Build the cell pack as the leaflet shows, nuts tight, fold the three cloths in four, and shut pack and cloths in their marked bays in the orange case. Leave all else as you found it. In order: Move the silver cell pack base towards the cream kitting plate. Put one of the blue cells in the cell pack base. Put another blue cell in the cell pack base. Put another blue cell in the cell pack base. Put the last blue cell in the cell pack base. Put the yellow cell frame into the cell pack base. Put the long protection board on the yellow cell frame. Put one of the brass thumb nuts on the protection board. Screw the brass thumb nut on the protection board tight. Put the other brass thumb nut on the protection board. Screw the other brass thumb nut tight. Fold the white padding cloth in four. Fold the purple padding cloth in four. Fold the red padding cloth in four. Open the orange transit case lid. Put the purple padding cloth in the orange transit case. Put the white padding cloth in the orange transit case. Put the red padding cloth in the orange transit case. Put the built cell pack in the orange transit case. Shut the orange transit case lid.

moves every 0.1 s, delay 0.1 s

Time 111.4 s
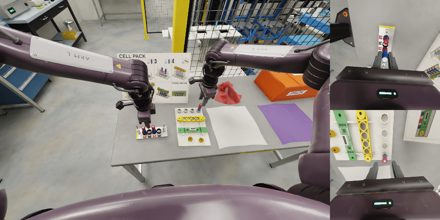C553 R555634364499600500489500599040e593537305 L482631327500600499490501599017e427519295 E494553

L499514499
L499512499
L499509499
L499506499
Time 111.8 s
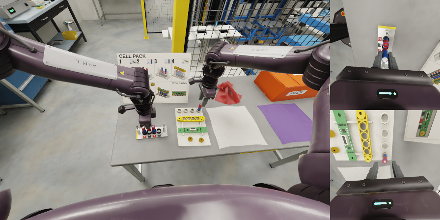C553 R555634364499600500489500599040e593537305 L482636328500600500489500599017e428522297 E494553

L499503498
L499501498
hold
hold
hold
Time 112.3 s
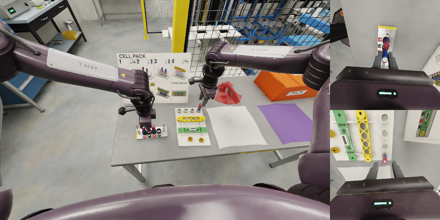C553 R555634364499600500489500599040e593537305 L482638328500600500490500599017e428523297 E494553

hold
hold
R498499499
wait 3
R499501498
R499502498 L499500499
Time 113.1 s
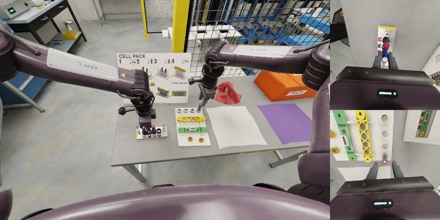C553 R555634364499600500489500599040e593537305 L482638328500600500490500599017e428523297 E494553

R499503498 L498502499
R500505499 L498504499e499509503
R500508499 L499506499e497512504
R499509498 L499506499e498512504
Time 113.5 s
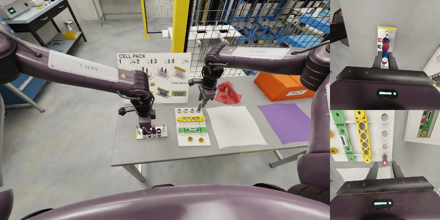C553 R555637364499600500489500599040e593538306 L481639328500600500490500599017e428525298 E494553

R499509498 L499506500
R499509499 L499507499
R499509499 L499506498
R500508498 L499504498
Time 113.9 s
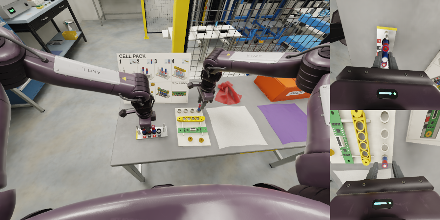C553 R555642364499600500489500599040e592541307 L481643328500600500489500599017e427529299 E494553

R500506498 L499503499
R499504499 L499503499
R499503499 L499503499
L499502499
